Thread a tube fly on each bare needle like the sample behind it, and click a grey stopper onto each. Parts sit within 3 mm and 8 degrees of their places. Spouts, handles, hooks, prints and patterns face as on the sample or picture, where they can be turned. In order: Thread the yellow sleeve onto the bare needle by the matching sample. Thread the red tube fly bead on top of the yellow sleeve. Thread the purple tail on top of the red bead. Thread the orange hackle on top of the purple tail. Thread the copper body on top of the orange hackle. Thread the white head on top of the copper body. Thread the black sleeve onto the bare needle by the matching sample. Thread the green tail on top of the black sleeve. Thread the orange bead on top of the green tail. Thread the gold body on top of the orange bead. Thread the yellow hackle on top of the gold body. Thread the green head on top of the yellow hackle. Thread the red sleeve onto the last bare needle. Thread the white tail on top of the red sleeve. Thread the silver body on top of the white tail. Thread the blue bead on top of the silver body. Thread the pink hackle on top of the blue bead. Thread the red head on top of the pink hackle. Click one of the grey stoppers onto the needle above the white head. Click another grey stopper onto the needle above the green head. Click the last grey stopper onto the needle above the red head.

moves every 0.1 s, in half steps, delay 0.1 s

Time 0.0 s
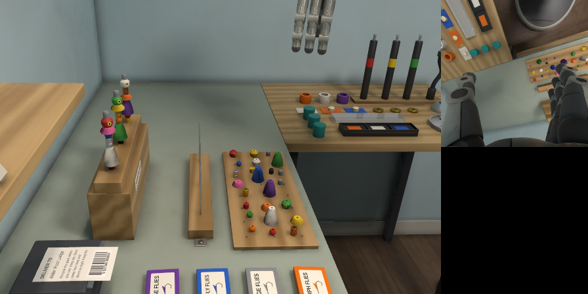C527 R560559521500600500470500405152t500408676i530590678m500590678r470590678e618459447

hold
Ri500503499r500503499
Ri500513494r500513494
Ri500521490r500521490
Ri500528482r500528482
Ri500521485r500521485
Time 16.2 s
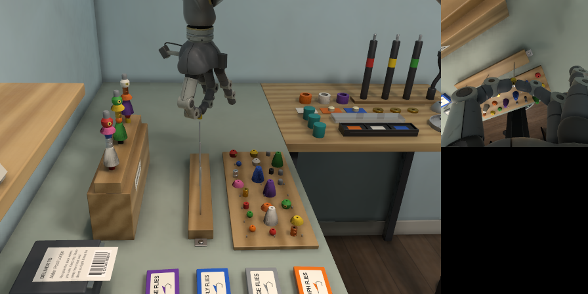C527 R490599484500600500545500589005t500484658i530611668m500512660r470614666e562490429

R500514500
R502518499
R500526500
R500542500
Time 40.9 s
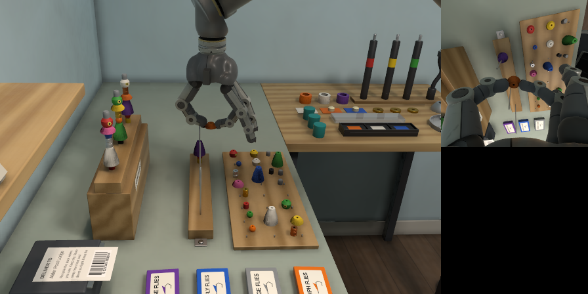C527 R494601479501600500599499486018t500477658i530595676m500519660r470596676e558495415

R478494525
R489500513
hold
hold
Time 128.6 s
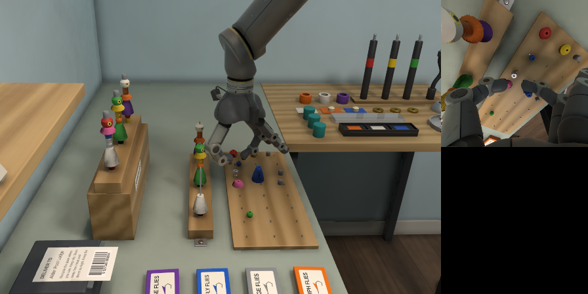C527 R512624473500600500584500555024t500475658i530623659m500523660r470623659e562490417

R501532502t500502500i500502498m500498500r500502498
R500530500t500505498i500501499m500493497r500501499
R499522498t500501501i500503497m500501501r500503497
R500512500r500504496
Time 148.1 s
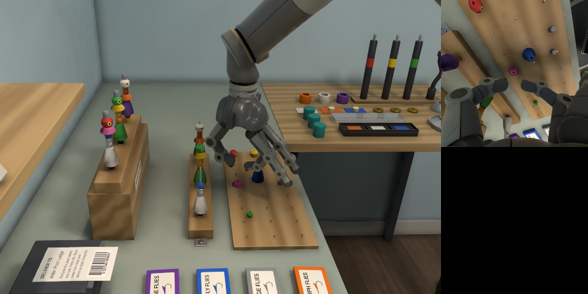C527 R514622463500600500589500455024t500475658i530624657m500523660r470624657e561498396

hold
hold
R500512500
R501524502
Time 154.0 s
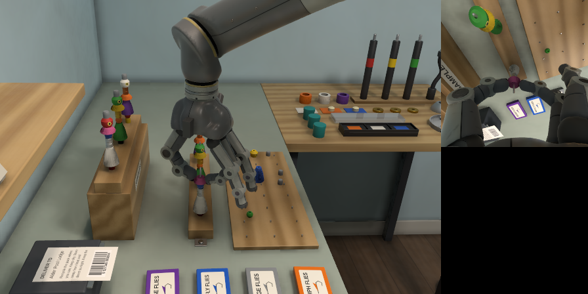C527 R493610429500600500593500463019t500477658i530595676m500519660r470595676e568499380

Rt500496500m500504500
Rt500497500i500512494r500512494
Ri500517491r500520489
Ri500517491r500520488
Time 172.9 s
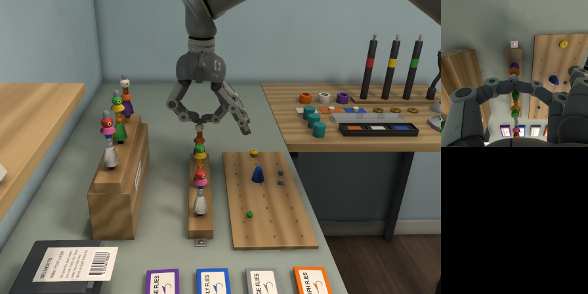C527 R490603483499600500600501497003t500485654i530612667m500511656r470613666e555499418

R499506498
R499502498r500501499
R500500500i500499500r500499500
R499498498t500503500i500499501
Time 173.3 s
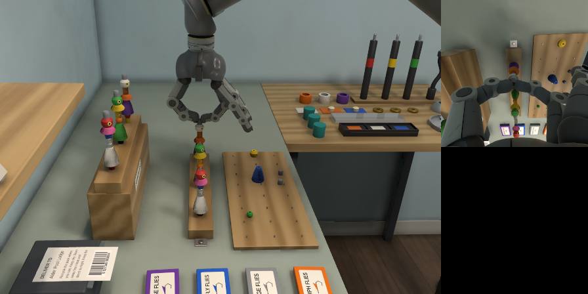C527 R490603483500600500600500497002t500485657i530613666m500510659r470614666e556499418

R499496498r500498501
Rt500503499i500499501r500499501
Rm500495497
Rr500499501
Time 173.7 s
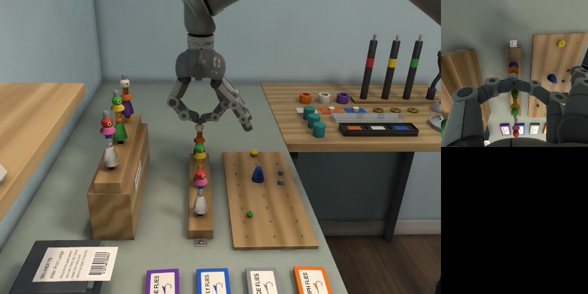C527 R490602483500600500600500497002t500485658i530612667m500510660r470612667e556498418

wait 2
Rt500501499m500497498
Rt500500501m500499500
Rt500498500m500502500
Rt500497500m500503500
Rt500495500m500505500
Rt500490501i500504497m500511500r500504497
Rt500487502i500508494m500514501r500508494
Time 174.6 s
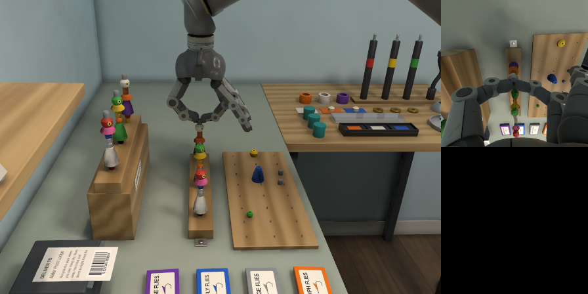C527 R490603483500600500600500497004t500484656i530612667m500511659r470612667e555499418

Rt500486502i500510492m500516501r500510492
R496494499t500486503i500509493m500506501r500509493
Rt500487502i500507495m500499500r500506495
Rt500498501m500497500r500504497
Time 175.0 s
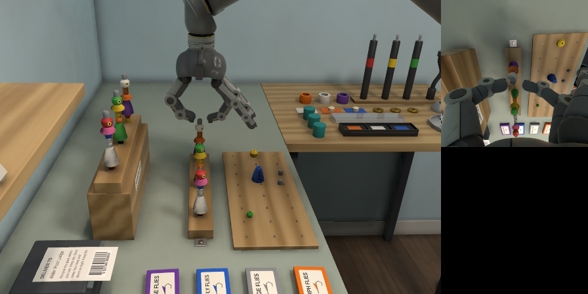C527 R490602483500600500600500497030t500471658i530623659m500524660r470622659e556498418

Rt500504500i500502498
Rt500507499
hold
Rt500503500
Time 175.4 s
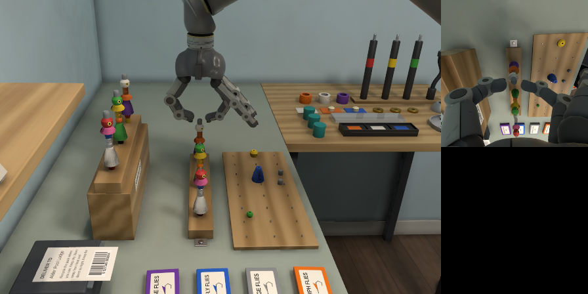C527 R490602483500600500600500497023t500475658i530624657m500522660r470624657e556498418

R500494500
R500484500
R512478499
R532478497
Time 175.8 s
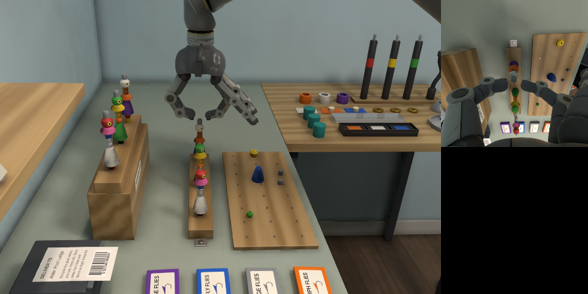C527 R491599483500600500600500497023t500476658i530624657m500522660r470624657e557496418

R557490494
R576510491
R588526489
R590536489
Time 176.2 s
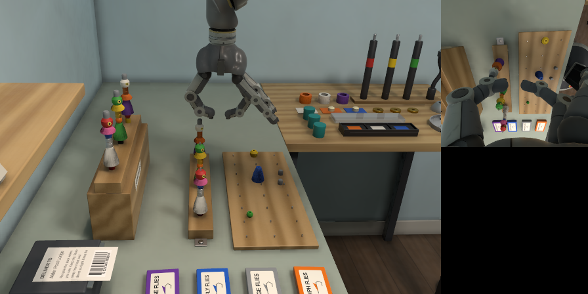C527 R507600481499600500600501497023t500476658i530624657m500522660r470624657e564488414

R588540489
R587544490
R585548490
R580552489
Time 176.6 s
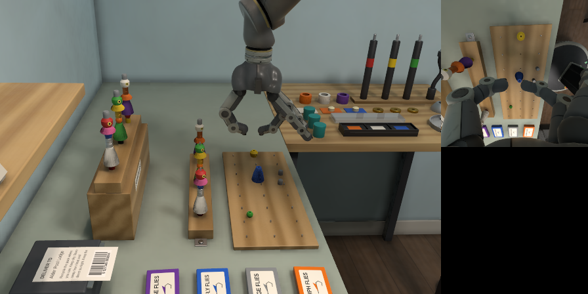C527 R528612479499600500600501497023t500476658i530624657m500522660r470624657e570482412

R571550492
R559546494
R540536495
R522526496
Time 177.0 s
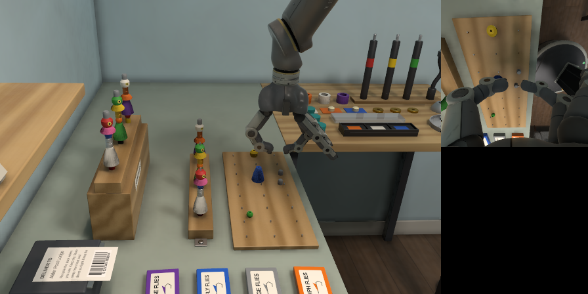C527 R540621477499600500600501497022t500476658i530624657m500522660r470624657e570482414

R510514497
hold
hold
R500500500
hold
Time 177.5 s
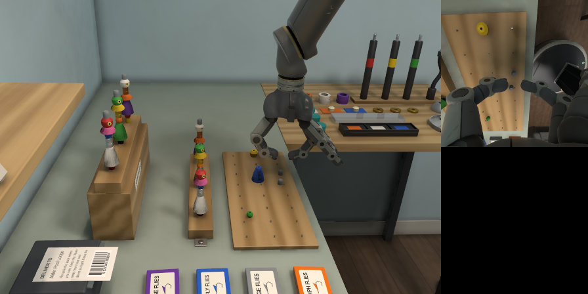C527 R540622477500600500600500497022t500476658i530624657m500522660r470624657e569482415

R500506500t500501499m500498499
R501516502t500504498i500496504m500492497r500497502
R501526502t500501499i500500501m500497499r500499500
R500532500t500506497i500495504m500491496r500496503
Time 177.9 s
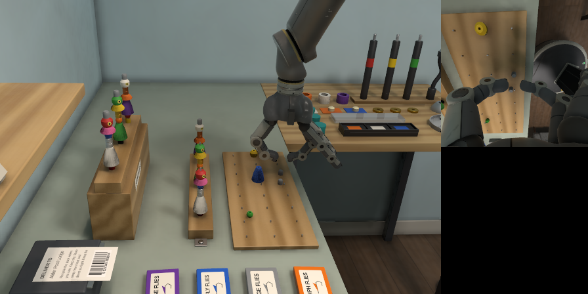C527 R540627477500600500600500497016t500478657i530624658m500517658r470622659e567484416

R500530500t500499501i500501499m500503502r500503498
R500526500t500499501i500502498
R500520500i500503497
R500512500i500505496
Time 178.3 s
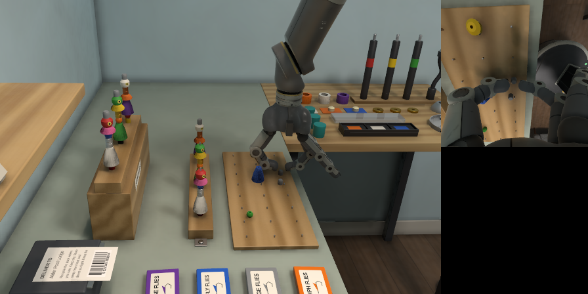C527 R540632477500600500600500497018t500478658i530620661m500519660r470625657e564487418

Ri500505496
R500500500i500505496
R500500500
Ri500501499
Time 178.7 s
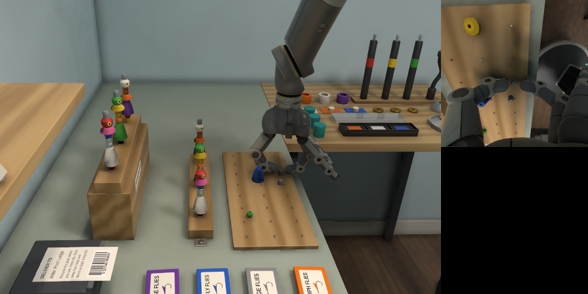C527 R540632477500600500600500497019t500477658i530623659m500520660r470624657e564488418

hold
Rt500505500m500495500
hold
Rt500505500m500495500
Rt500504500m500495500
Rt500503500m500495500
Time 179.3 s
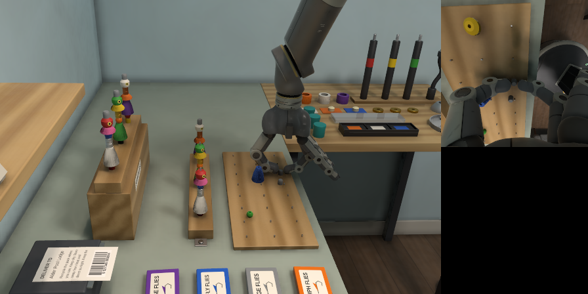C527 R540632477500600500600500497009t500482658i530623659m500515660r470624657e564488418

Rt500503500m500495500
Rt500501500m500498500
Rt500502498i500500499m500495497r500499501
R500496500i500499501r500497502
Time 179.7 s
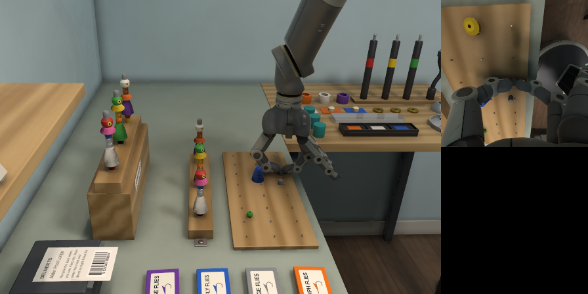C527 R540632477500600500600500497005t500484658i530622659m500512661r470624658e564488418

R500490500t500503498i500498501m500494497r500497503
R495478497i500499500r500497503
R483462492t500504498i500499501m500494497r500494504
R464450483t500505498i500494504m500493497r500496503
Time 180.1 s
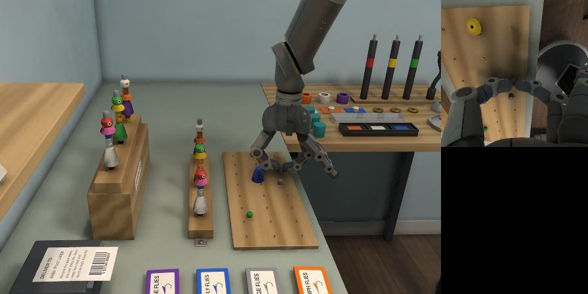C527 R539627476500600500600500497004t500484658i530620661m500511660r470620661e566485416

R443442475500498500500i500493505m500492496
R427438469500496500500t500506497i500495504r500502498
R420440467500494500500i500495503m500490495r500503498
R417446464500494500500t500507496i500495503r500503498
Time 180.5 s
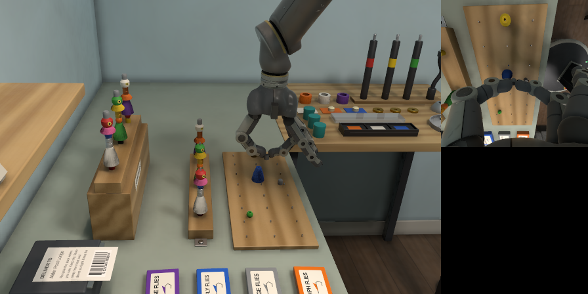C527 R524614470499600500600501500004t500484658i530614666m500511660r470612667e570483407

R417450464500494500500m500489494r500503498
R415452464500494500500t500508496i500496503m500488493r500501499
R415454464500494500500
R420460467t500509495i500496503m500486492r500499501
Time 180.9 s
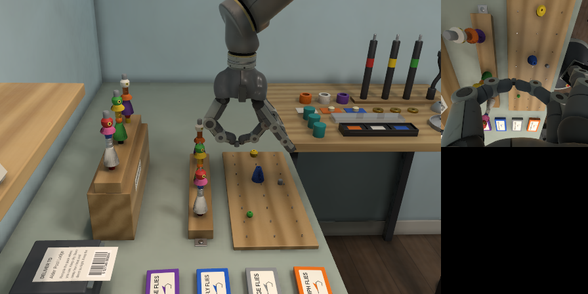C527 R505603462500600500600500504004t500484658i530608669m500511660r470614666e568486403

R429468468498498501500i500496502r500497502
R447482476t500510494m500485491r500495503
R466492485i500497502m500484491r500496502
R481500493501498502500t500511494i500497502m500483490r500496503
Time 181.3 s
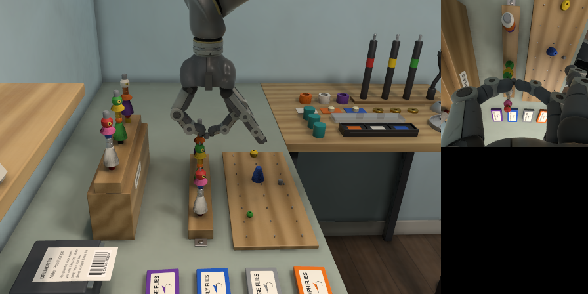C527 R493598457501600500600499505004t500484658i530604672m500511660r470610668e565490402

Rt500511493i500496502r500493504
Rt500512493m500482489
Ri500497501m500481488r500497502
Rt500513492i500496502r500496502
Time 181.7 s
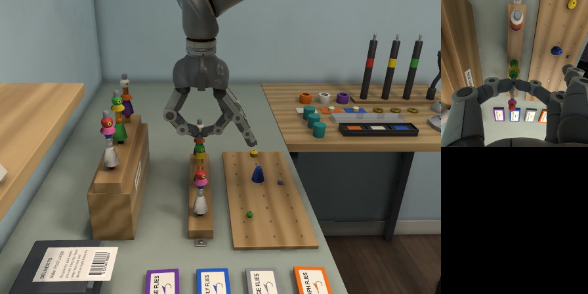C527 R492598456500600500600500506004t500484659i530600674m500511661r470604672e565490402

R500502500i500498501m500480487
R501506502i500501500r500499500
R501510502t500514491m500479486r500499500
R501512502i500502499m500478485
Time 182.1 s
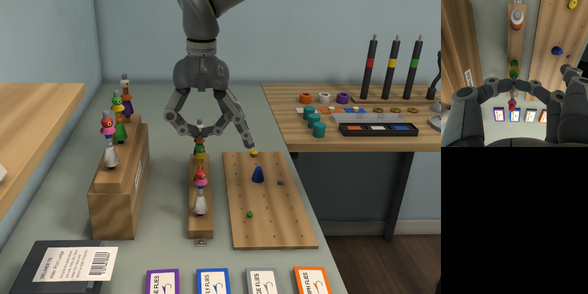C527 R492599456500600500600500506004t500484659i530599675m500511661r470601673e564491402

R500512500
R500510500t500515490m500477484r500499500
R500510500
R500512500t500516489i500499500m500476483r500498501
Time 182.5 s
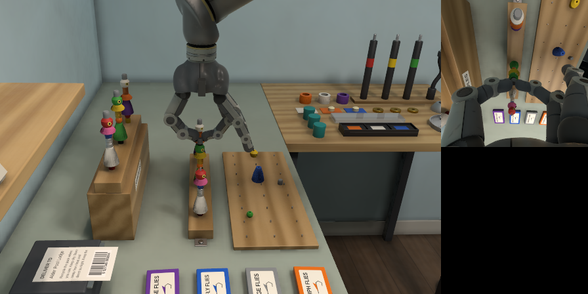C527 R491601456500600500600500506004t500484658i530600674m500511661r470600674e564492402

R502518499
R502528499t500517489i500498501m500474482r500498501
R502536499
R502544499i500498501m500472482r500497501
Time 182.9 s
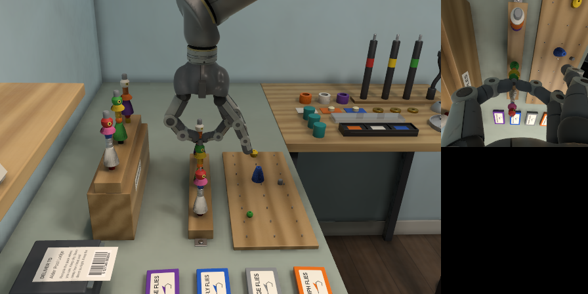C527 R491602456499600500600501506005t500484657i530598674m500512659r470598674e563492402

R501550498
R501552498i500497501m500472485r500498501
R499550498t500516493
Ri500498501r500499501
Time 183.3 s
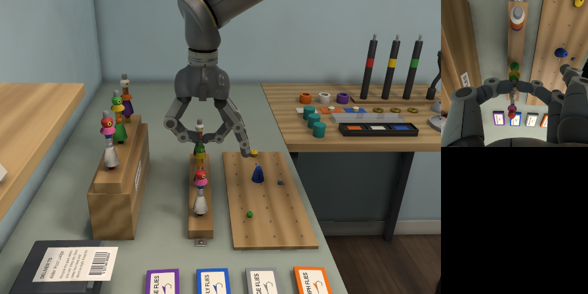C527 R491604456498600500600502506005t500485653i530596675m500513656r470596675e563493402

R501548498t500515495
Rt500513497i500501500m500475491
Rt500511498i500502499m500478493r500502499
R501544498t500509500i500504498m500481496r500503498
R502538499t500507501i500504498m500485498r500505498
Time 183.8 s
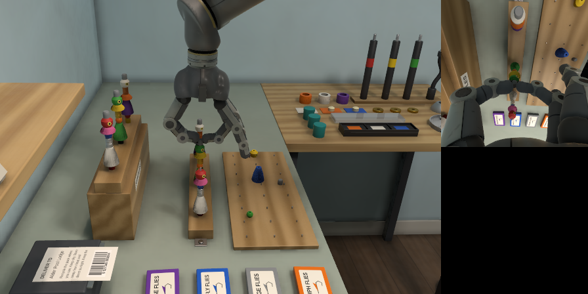C527 R491604456498600500600502506004t500485653i530597675m500513655r470597675e563493402

R502530499t500505502i500505498m500488500r500505498
R502520499t500503503i500506497m500492502r500506497
R501512498i500508495m500493502r500508496
R501504498t500503502i500509495r500509495
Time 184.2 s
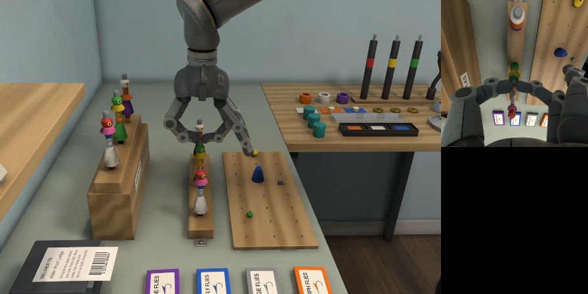C527 R492603456499600500600501506004t500485655i530603672m500512657r470603672e563492402

R499502498r500508495
R500500500i500505497
R500498500
R500496500m500494498
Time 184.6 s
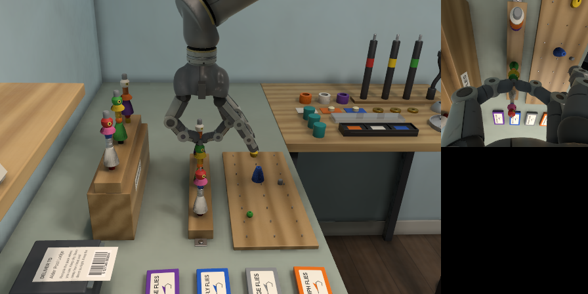C527 R492602456500600500600500506003t500485657i530610668m500511660r470611668e563492402

hold
R499496498
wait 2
Rt500501499m500497498
Rt500500499m500499500
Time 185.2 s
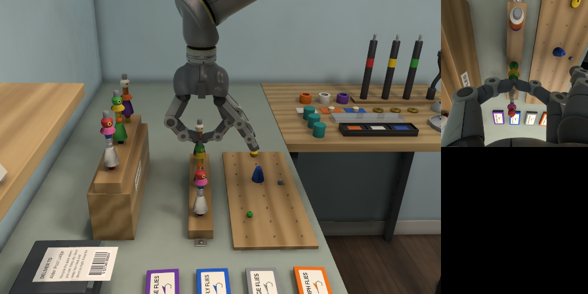C527 R492602456500600500600500506003t500485658i530611667m500511660r470611667e563492402

Rt500498500m500501500
Rt500497500m500503500
Rt500495500m500505500
Rt500490501i500504497m500512500r500504497
Rt500488502i500509494m500514501r500508494
